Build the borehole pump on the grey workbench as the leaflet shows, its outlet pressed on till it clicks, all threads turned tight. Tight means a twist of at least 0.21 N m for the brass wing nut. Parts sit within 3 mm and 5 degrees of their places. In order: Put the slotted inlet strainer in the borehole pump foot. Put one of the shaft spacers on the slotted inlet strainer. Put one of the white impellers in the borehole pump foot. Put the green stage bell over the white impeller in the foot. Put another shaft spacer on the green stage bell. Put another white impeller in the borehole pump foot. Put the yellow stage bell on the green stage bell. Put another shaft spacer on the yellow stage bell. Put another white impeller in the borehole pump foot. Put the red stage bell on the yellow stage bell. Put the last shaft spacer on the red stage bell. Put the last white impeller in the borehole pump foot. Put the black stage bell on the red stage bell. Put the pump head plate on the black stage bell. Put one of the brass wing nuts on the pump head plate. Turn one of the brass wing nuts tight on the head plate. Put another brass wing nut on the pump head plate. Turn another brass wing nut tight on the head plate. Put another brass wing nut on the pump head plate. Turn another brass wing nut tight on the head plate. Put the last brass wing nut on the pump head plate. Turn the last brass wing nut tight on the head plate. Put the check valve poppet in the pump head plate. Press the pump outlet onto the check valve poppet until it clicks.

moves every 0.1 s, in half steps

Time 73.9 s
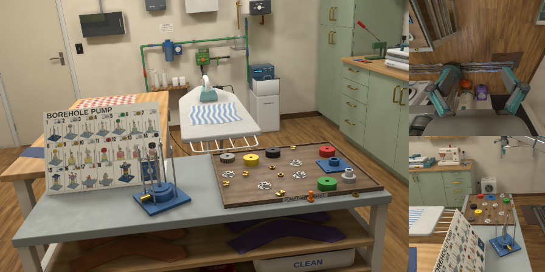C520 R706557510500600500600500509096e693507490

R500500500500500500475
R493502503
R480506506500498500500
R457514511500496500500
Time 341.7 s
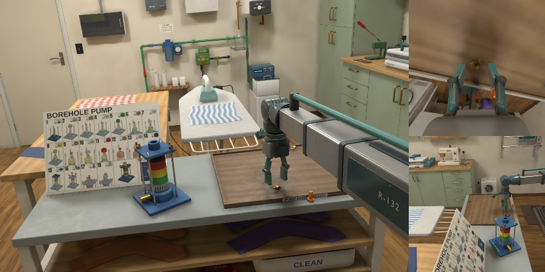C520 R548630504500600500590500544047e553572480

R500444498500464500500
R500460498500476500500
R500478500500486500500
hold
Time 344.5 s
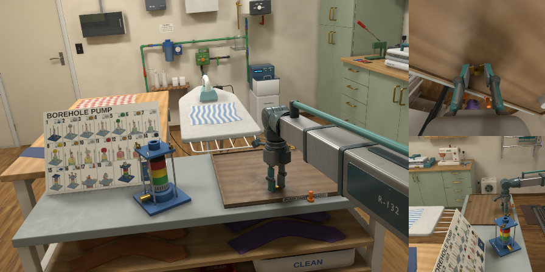C520 R548637504500600500580500559030e553579479

R500502500500500500492
hold
hold
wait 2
R500490500
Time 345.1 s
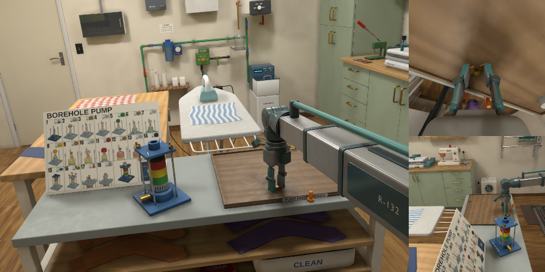C520 R548637504500600500580500559030e553579479

R500474500
R494444501
R483420503500498502500
R460406506492486517500
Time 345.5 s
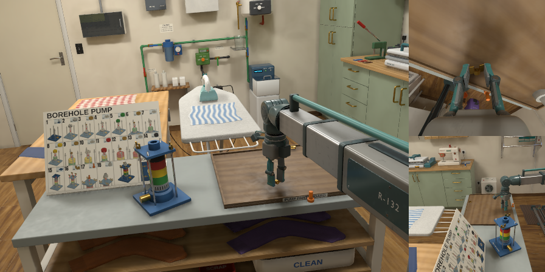C520 R547630504500600500580500560030e552573479

R435406509487470534500
R412412512484456548500
R397416513484450556500
R389420513487448561500
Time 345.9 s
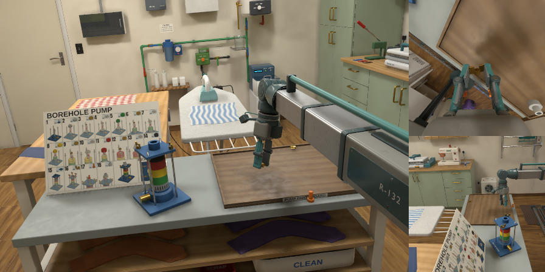C520 R534615506479597490564521574030e551561487

R385420514490450565500
R382422516496452569500
R382420516500454569500
R382420516504456570500
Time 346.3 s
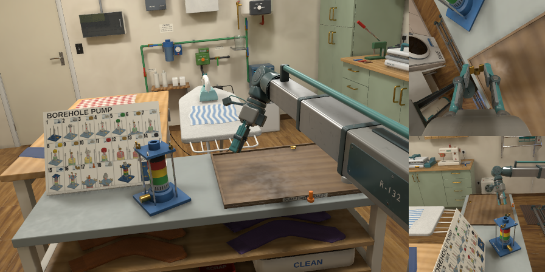C520 R515602508450583477529542586030e549556497

R382420516505460573500
R380426516509462575500
R378436515510466578500
R374452516514470579500
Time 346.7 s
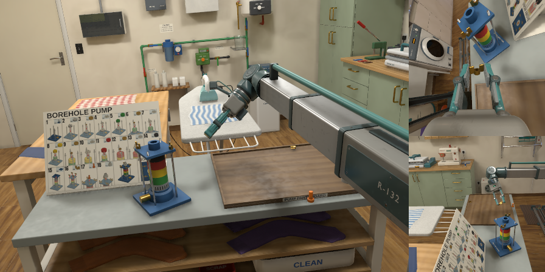C520 R495589511426558465490542590030e543558506

R373470518518474581500
R371490520520480582500
R373506520520486580500
R388516517518490569500
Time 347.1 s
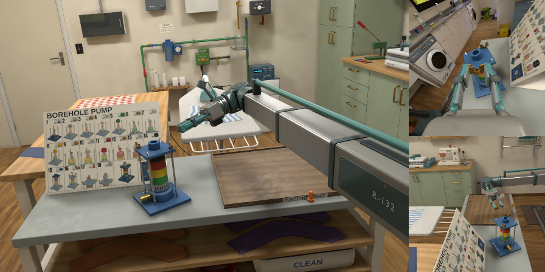C520 R474586514412524459463520591030e531572513

R405520515514494558500
R432518510511498543500
R454512507508500528500
R477508503
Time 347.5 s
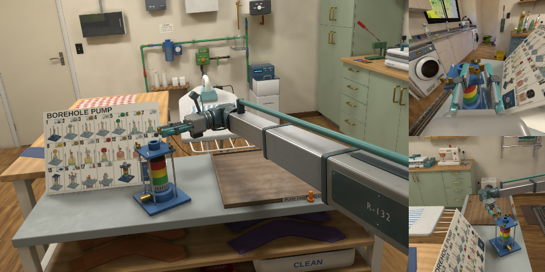C520 R461589516410502457457502590030e520586517

R489502502501500506500
R498500500500500502500
R500500500
hold
hold
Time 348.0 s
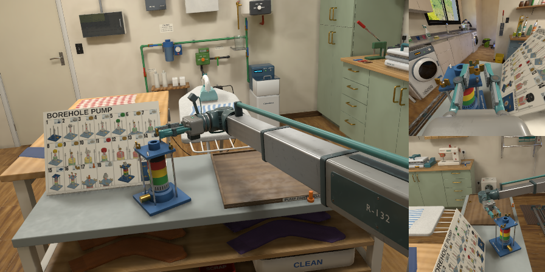C520 R459589516410500457457500590030e519587517

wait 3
R500502500
R498504500
R498508500
R498512500
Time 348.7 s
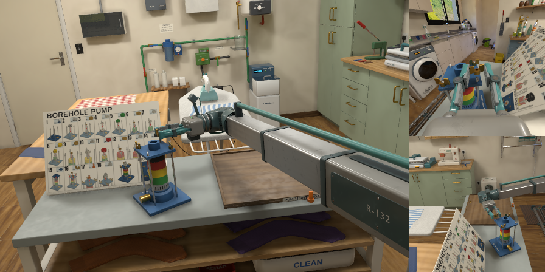C520 R459590516410500457457500590030e519588517

R500514500
R500516500
R500514500
R500514500
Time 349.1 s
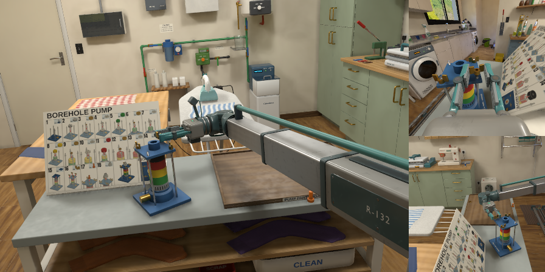C520 R459592516410500457457500590030e519590517

R500514500
R500516500
R500510500
hold
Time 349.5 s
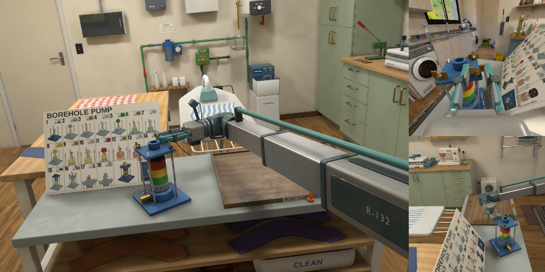C520 R459594516410500457457500590030e519592517

R500502500500500500504
hold
hold
hold
hold
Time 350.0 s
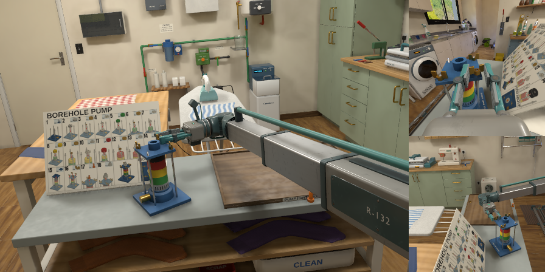C520 R459594516410500457457500590030e519592517

R500502500500500500510
R500502500500500500507
R500500500
hold
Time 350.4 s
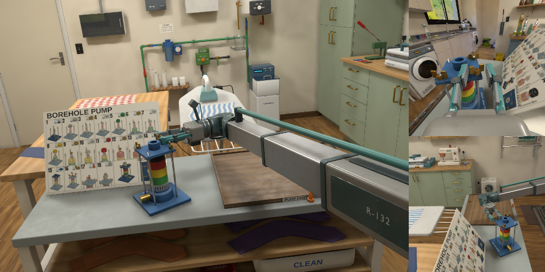C520 R459595516410500457457501590037e519592517

R500498502504500493500
R500494500510500480500
R500488500518500465500
R500484500522500454500
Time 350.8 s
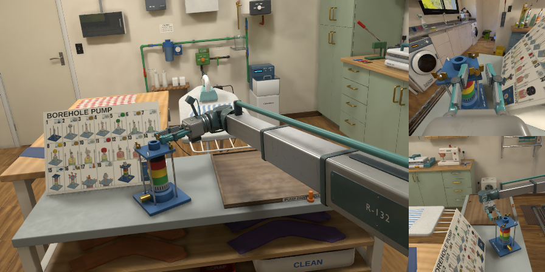C520 R459594516410510458457500590037e518586517

R500484500528500445500
R500484500530500437500
R498484500533500431500
R498482500534500427500
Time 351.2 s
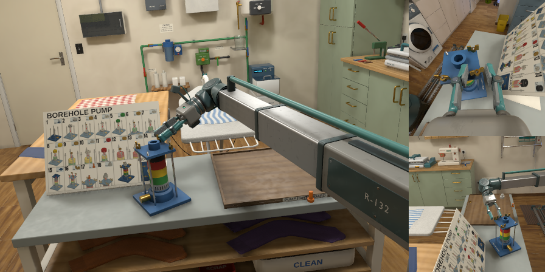C520 R459591516422551463457500590037e513566514

R498484500536500426500
R496486497537500424500
R496488497537500424500
R496488497536500426500
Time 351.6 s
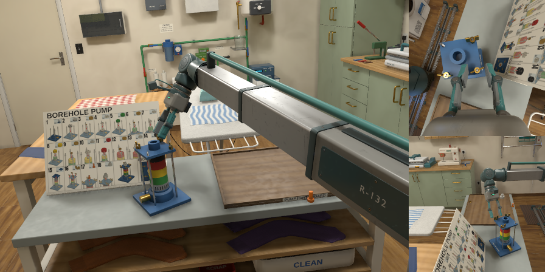C520 R458588516452585477457500590037e499545507

R496488499535500430500
R496492499532500435500
R494494499529500441500
R494496499525500448500
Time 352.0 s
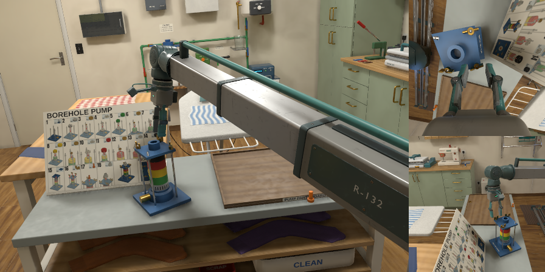C520 R458587515486599494457500590037e480536499

R496496499518500461500
hold
R500498500504500491500
hold
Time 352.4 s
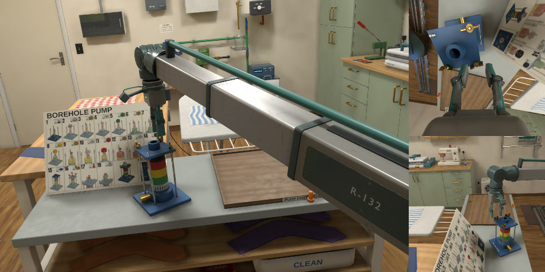C520 R457587515499600500457500590037e471534495

R500500498500500498500
hold
hold
R500502500500478500494
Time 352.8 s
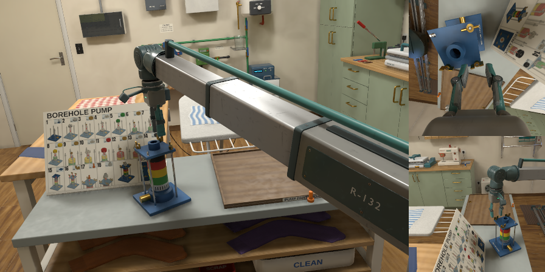C520 R457587515500600500457500590037e471534495

R500500500500454500500
R500500500500424500500
R500500500500404500500
R500500500500390500500
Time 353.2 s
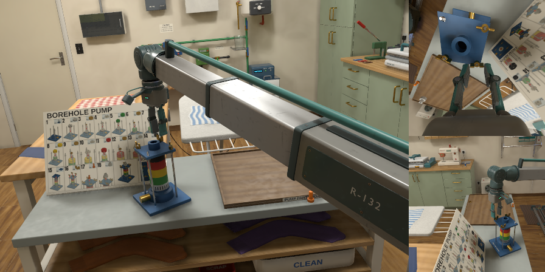C520 R457587515500600500429500570031e471534495

R500500500500384500500
R500500500500384500500
R500500500500386500500
R500502500500398500500
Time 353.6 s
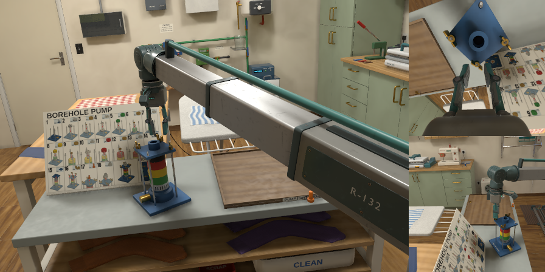C520 R457587515500600500400500504031e471534495

R500504500500416500500
R500510500500446500500
R500516500
hold
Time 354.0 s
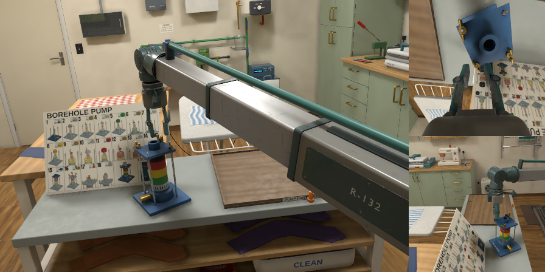C520 R457588515500600500404500474031e471535494

hold
hold
R500502500
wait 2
R500500500500522500477
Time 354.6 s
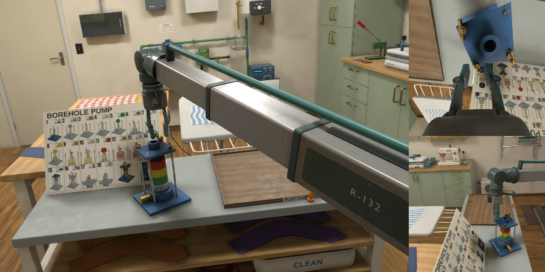C520 R457589515500600500404500474031e471536494

R500500500500548500500
R500500500500588500500
R498500500500618500500
R498500500500638500500
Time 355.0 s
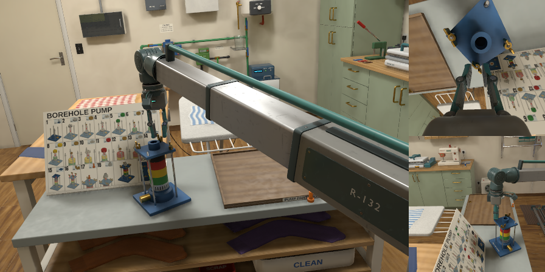C520 R458589515500600500401500514018e471536494

R498500502500646500500
R500500502500648500500
R500500500500650500500
R500500500500650500500
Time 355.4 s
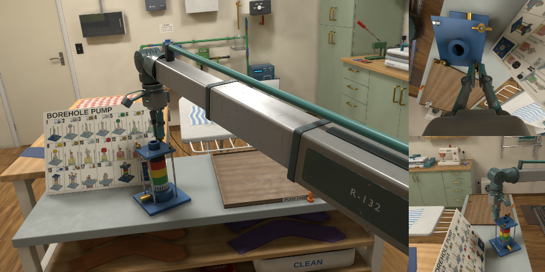C520 R457589515500600500444500583006e471536495

R500500500500650500500
R500500500500650500500
R500500500500650500500
R500500500500650500500
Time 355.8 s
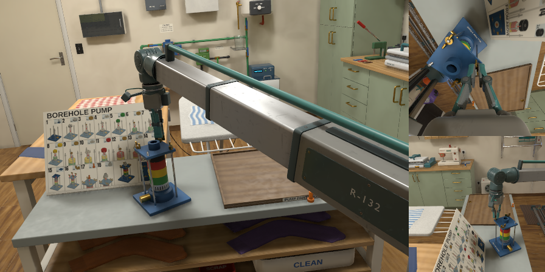C520 R457589515500600500526500597006e471536495

R500500500500650500500
R500500500500650500500
R500500500500650500500
R500500500500650500500
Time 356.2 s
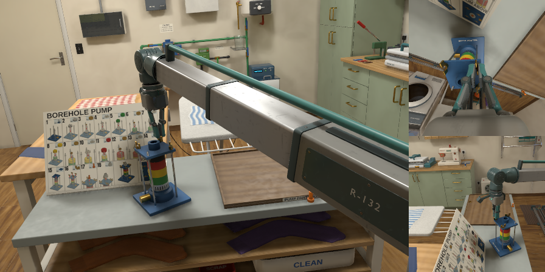C520 R457589515500600500590500544006e471536495

R498500500500650500500
R498500500500650500500
R498500500500650500500
R498498500500650500500
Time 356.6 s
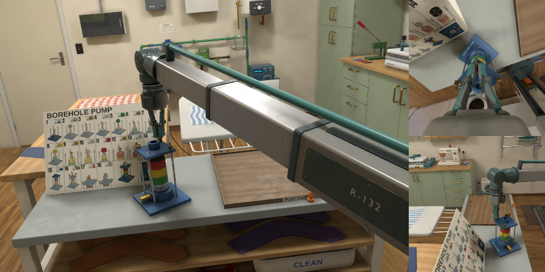C520 R457589515500600500592500461006e471536495

R498498500500650500500
R498498500500650500500
R498500500500650500500
R500500500500650500500
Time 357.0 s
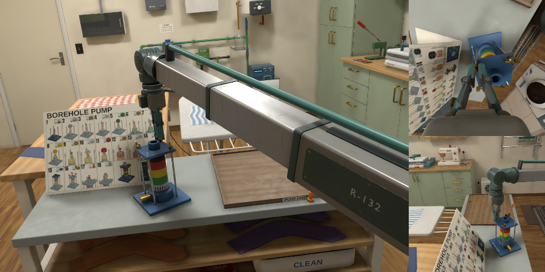C520 R457589515500600500530500405006e471536495

R500500500500650500500
R500500500500650500500
R500500500500642500500
R500500500500604500500
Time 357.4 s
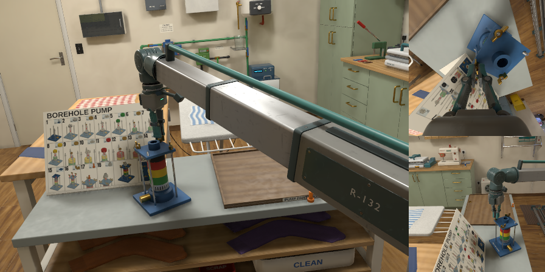C520 R457589515500600500449499414006e471536495

hold
hold
hold
hold
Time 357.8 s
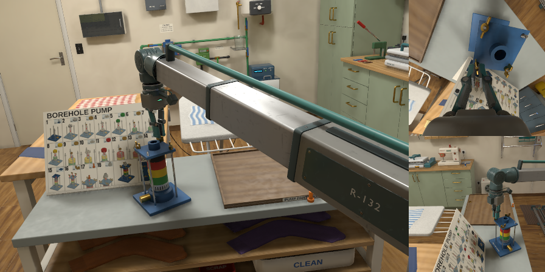C520 R457589515500600500429500429006e471536495

hold
R500494498500500500525
R500490498500496500500
R500486498500478500500
R500488500500452500500
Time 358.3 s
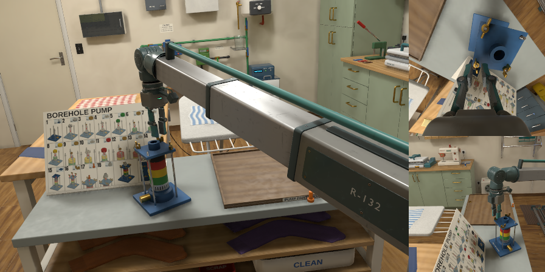C520 R457588515500600500434500425026e471535495

R500492502500416500500
R500496502500386500500
R500498500500364500500
R500500500500356500500
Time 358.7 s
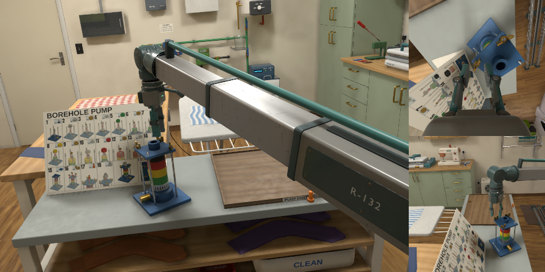C520 R457587515500600500491500400031e471534495

R500500500500352500500
R500500500500352500500
R500500500500352500500
R500500500500352500500
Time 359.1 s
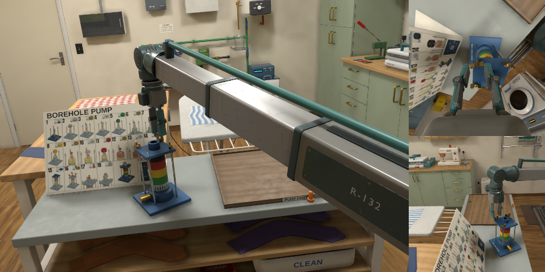C520 R457587515500600500561500421031e471534495

R500500500500352500500
R500500500500352500500
R500500500500354500500
R500500500500354500500
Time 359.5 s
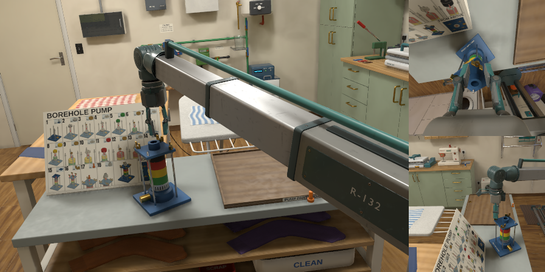C520 R457587515500600500600500503031e471534495

R500500500500352500500
R500500500500352500500
R500500500500352500500
R500500500500352500500
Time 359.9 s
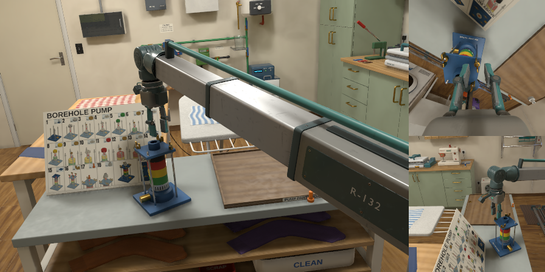C520 R457587515500600500572500570031e471534495

R500500500500352500500
R500500500500352500500
R500500500500352500500
R500500500500354500500
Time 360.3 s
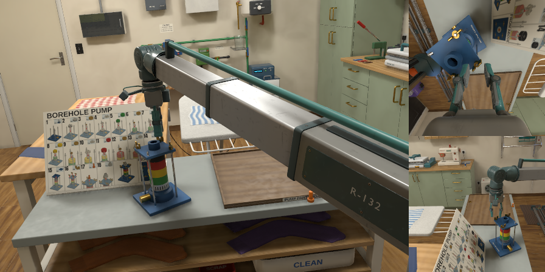C520 R457587515500600500485500599031e471534495

R500500500500354500500
R500500500500352500500
R500500500500352500500
R500500500500352500500
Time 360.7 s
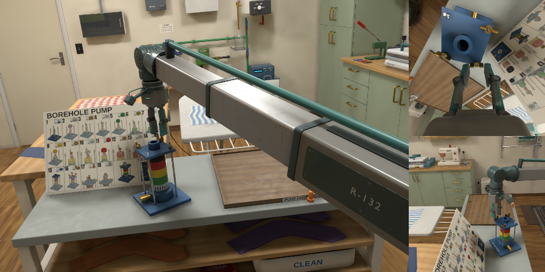C520 R457587515500600500416500554031e471534495

R500500500500352500500
R500500500500356500500
R500500500500378500500
R500504500500406500500
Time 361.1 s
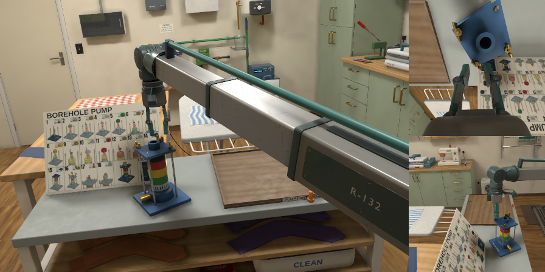C520 R457587515500600500402500480031e471534495

R500510500500442500500
R500516500
R500514500
hold
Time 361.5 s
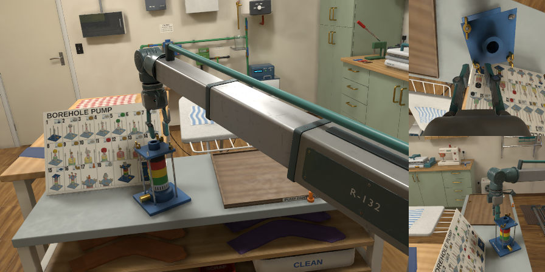C520 R457589515500600500407500462031e471536495

R500504500
hold
hold
R500500500500522500477
R500500500500548500500
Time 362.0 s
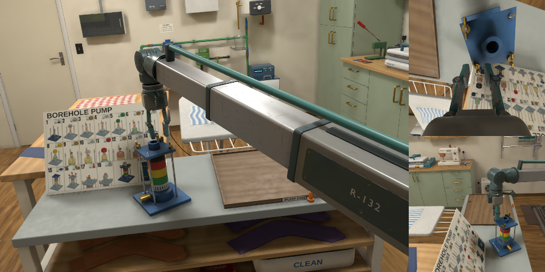C520 R457589515500600500405500468030e471536495

R500500500500588500500
R500500500500620500500
R500500500500640500500
R498500500500650500500
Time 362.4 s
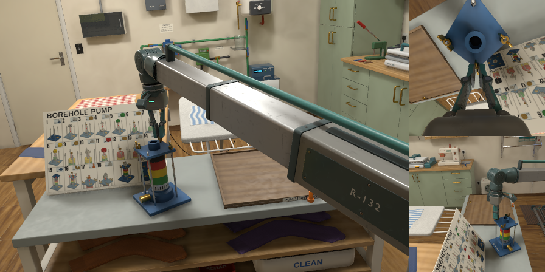C520 R457589515500600500406500533007e471536495

R498500500500652500500
R498500500500654500500
R498500500500652500500
R498500500500654500500
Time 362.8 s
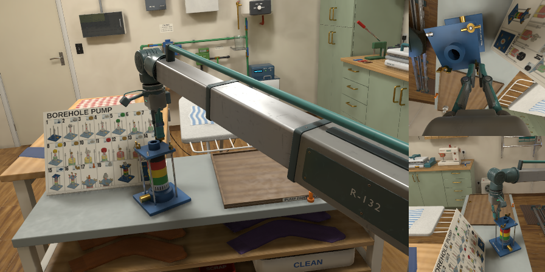C520 R457589515500600500464500593007e471536495

R498500500500654500500
R500500500500654500500
R500500500500652500500
R500500500500652500500
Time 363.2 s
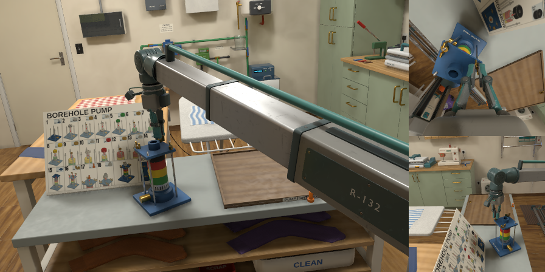C520 R457589515500600500549500587007e471536495

R500500500500652500500
R500500500500654500500
R500500500500654500500
R500500498500654500500
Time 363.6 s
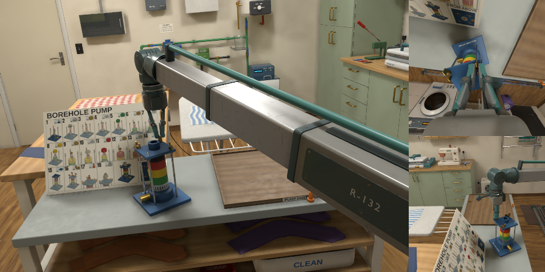C520 R457589515500600500598500518007e471536495

R500500498500654500500
R498500498500654500500
R498500500500654500500
R498500500500652500500
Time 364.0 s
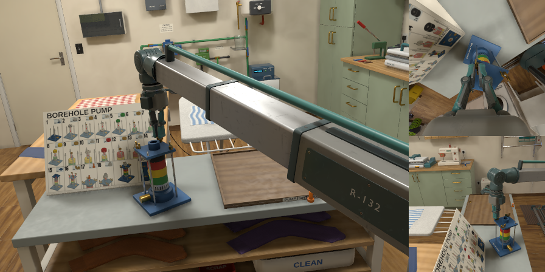C520 R457589515501600500577500436007e471536495

R500500500500652500500
R500500500500652500500
R500500500502654500500
R500500500502654500500
